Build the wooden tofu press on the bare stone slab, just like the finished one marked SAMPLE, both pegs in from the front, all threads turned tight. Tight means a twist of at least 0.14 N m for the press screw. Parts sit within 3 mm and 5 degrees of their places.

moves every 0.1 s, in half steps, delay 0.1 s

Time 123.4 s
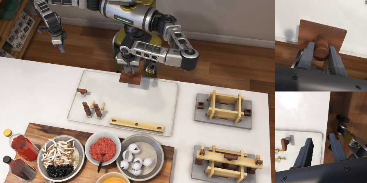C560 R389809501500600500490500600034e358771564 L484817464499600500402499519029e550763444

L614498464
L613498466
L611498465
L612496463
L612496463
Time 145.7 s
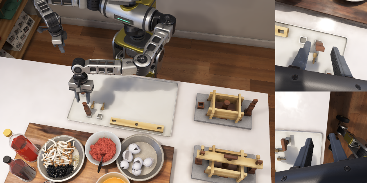C560 R389809502500600500490500600034e358770564 L422820422494594466402500519042e497776446

L500546500
L499528502
L499510502
hold
L500500500500500500460
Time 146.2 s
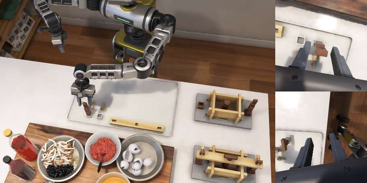C560 R389809501500600500490500600034e358770564 L422829422493594467402500519042e498781446

L501500498500500500460
L500500500500500500460
hold
hold
hold
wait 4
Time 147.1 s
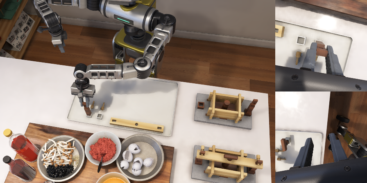C560 R389809501500600500490500600034e358770564 L423829422493594467402500519019e498781446

L500474500
L502446501
L513422501
L534416502
L568436503
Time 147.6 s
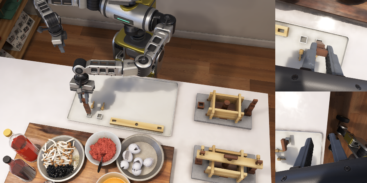C560 R389809501500600500490500600034e358770564 L424817423493594467402500519019e499776446

L598468505
L613490505
L616498504
L618502505
L617504507
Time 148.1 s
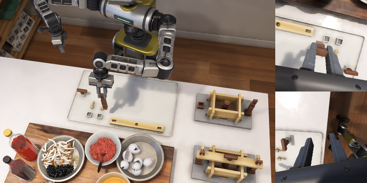C560 R389809501500600500490500600034e358770564 L451810424493594466402499519019e522773439

L617504507
L617502507
L617502507e614500528
L617502507e612502538
L617502507
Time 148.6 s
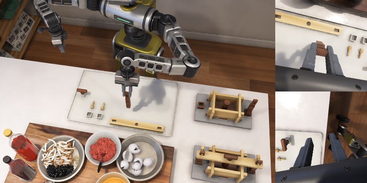C560 R389809501500600500490500600034e358771564 L481811425493594466402499519019e553775442

L617502507
L617500507
L615500506
L615500506
L616502504
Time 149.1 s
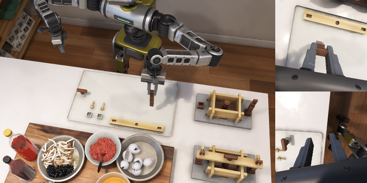C560 R389809501500600500490500600034e358771564 L512811427493594467402499519019e581778459

L615500506
L615500506
L615500506
L615500506e539512602
Re500500500 L615500506e527516594
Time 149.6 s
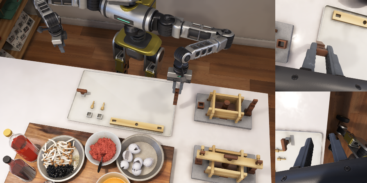C560 R389809501500600500490500600034e358771564 L543811429493594467402499519019e600780487

L615500506e517516586
L613504505e511512576
L607510505e506512566
L577526503
L542538503
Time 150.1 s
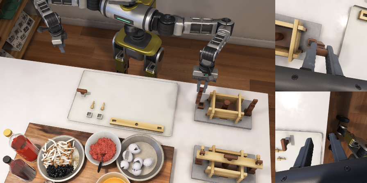C560 R389809502500600500490500600034e358770565 L572812430493594467402499519019e605784509

L517528501
hold
hold
hold
L500506500
L500512500
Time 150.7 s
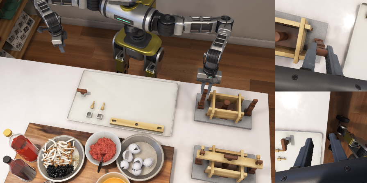C560 R389809501500600500490500600034e358771564 L576817430493594467402500519019e605785513

L503514499
L501512498
L500508500
hold
hold
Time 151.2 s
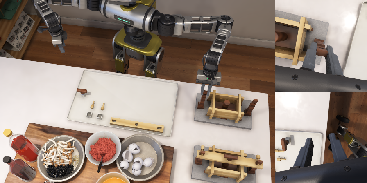C560 R389809501500600500490500600034e358771564 L576820430493594467402500519019e605785514

hold
L500508500
L500518500
L500522500
L500520500
L500512500
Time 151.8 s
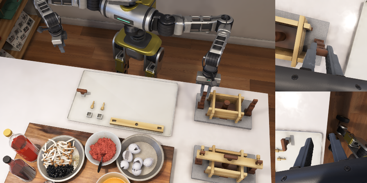C560 R389809501500600500490500600034e358771564 L576824430493594467402500519019e605785515

hold
hold
L500502500500500500519
L500500500
hold
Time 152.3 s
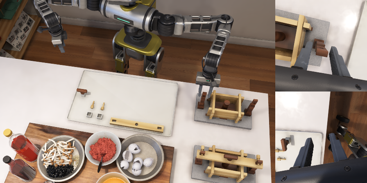C560 R389809501500600500490500600034e358771564 L576825430493594467402500519038e605784515

hold
hold
L500472500e498506488
L496442498500502500500
L481428494500510500500
L463434490500518500503
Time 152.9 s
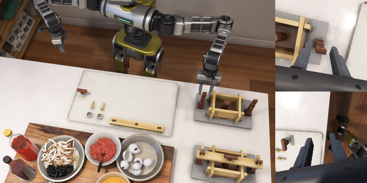C560 R389809501500600500490500600034e358770564 L576819430493594466402500519038e605785514

L444460484500528500500
L433486480501534498500
L426500479501536498500
L426502479500538500500
L425502481500538500500
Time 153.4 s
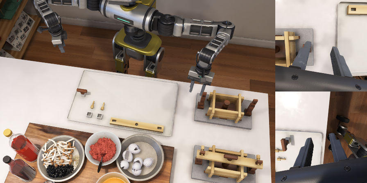C560 R389809501500600500490500600034e358770564 L561810426486594470410501543041e604782501

L425502481502538501500
L426502479500538500500
L426504479500536500500
L427506482500536500500
L427508482500538500500
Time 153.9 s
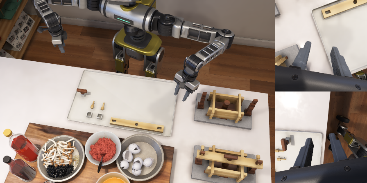C560 R389809501500600500490500600034e358770564 L541810421477594477430500572041e600780485

L427514482499538502500
L427520482499536502500
L427526482500536500500
L428530480500538500500
L428536480500538500500
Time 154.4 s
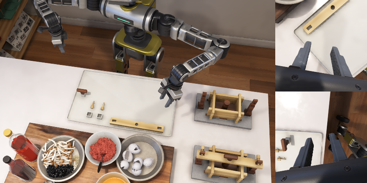C560 R389809501500600500490500600034e358770564 L522815416470594486458500591041e591780470

Re501500498 L427542482500536500500e454500450
L429544482500536500500
L430542481500536500500
L429546482500536500500
L429548482498536499500
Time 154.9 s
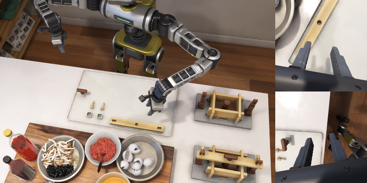C560 R389809501500600500490500600034e358771564 L503825411468595498492499600041e578781455

L437562484497534501500
L449576487499528502500
L471574492500516500500
L486556496500506500500
L496530498
